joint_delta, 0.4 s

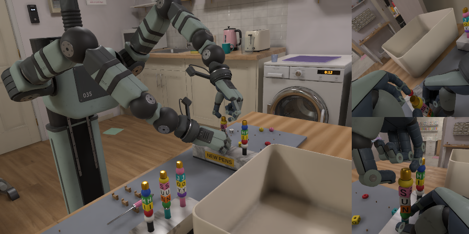R joints 117 -11 13 79 -24 12 31, 605 107 67, -6 74 -67, 100 8 0, 2, tips 13 28 104, 14 47 106, 6 37 56, -8 35 50. L joints 139 10 15 92 -2 -14 -5, 604 107 143, -6 -26 -96, -98 18 1, 17, tips 14 -19 91, 14 -60 92, 6 -37 62, -8 -34 55. Torso joints 642. Base. Camera 1003 -509 410, -65 69 -32, 74 67 -8

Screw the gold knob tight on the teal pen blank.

R499500499499500499500498t500504499i501497499m500500500r500500500 L519335579513854525999499t500499500i500501500m500500499r500500499 B500500500
